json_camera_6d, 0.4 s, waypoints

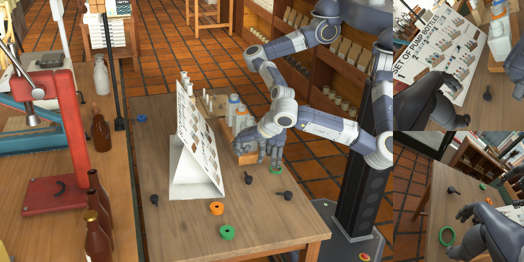R 298 103 1385, 2 85 53, -31 50 -81, 61, tips 15 9 125, 24 85 126, 6 85 125, -10 41 66, -22 39 60. L 176 82 1236, 2 85 53, 79 31 -53, 57, tips 15 -11 124, 24 -83 126, 7 -83 126, -10 -40 66, -21 -39 60. Base. Camera 861, -2 -85 -52
{"right": {"position": [0.298, 0.103, 1.385], "rotation": [0.950, 0.151, -0.273, -0.311, 0.503, -0.806], "gripper": 0.061, "thumb": [0.015, 0.009, 0.125], "index": [0.024, 0.085, 0.126], "middle": [0.006, 0.085, 0.125], "ring": [-0.010, 0.041, 0.066], "little": [-0.022, 0.039, 0.060]}, "left": {"position": [0.176, 0.082, 1.236], "rotation": [0.617, -0.425, 0.663, 0.787, 0.310, -0.533], "gripper": 0.057, "thumb": [0.015, -0.011, 0.124], "index": [0.024, -0.083, 0.126], "middle": [0.007, -0.083, 0.126], "ring": [-0.010, -0.040, 0.066], "little": [-0.021, -0.039, 0.060]}, "base": [0.000, 0.000, 0.000]}

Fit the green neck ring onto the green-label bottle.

{"right": {"position": [0.300, 0.137, 1.408], "rotation": [0.950, 0.152, -0.272, -0.311, 0.494, -0.812], "gripper": 0.061, "thumb": [0.015, 0.009, 0.125], "index": [0.023, 0.085, 0.126], "middle": [0.006, 0.085, 0.125], "ring": [-0.010, 0.041, 0.066], "little": [-0.021, 0.039, 0.060]}, "left": {"position": [0.176, 0.082, 1.236], "rotation": [0.617, -0.425, 0.662, 0.787, 0.311, -0.533], "gripper": 0.058, "thumb": [0.015, -0.010, 0.124], "index": [0.024, -0.083, 0.126], "middle": [0.007, -0.083, 0.126], "ring": [-0.010, -0.040, 0.066], "little": [-0.022, -0.040, 0.059]}, "base": [0.000, 0.000, 0.000]}
